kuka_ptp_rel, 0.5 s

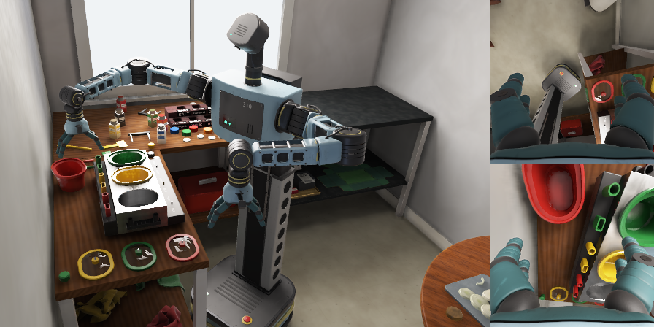R joints 116 79 -123 83 -84 83 22, 447 -518 204, 0 0 -100, -94 35 0, 112, tips 19 -76 125, 19 76 125, -19 76 125, -19 -76 125. L joints 111 60 -108 110 -81 86 3, 448 251 252, 0 0 -100, 70 -71 0, 112, tips 19 76 126, 19 -75 126, -19 -75 126, -19 75 126. Torso joints 752. Base. Camera 1258 835 1013, -71 -50 -49, -60 80 6

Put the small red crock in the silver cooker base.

R: PTP_REL {A1 -11.95, A2 -5.58, A3 -0.69, A4 -20.50, A5 8.39, A6 -8.85, A7 -15.27}
L: PTP_REL {A1 0.00, A2 0.07, A3 -0.01, A4 0.03, A5 -0.01, A6 -0.01, A7 -0.03}
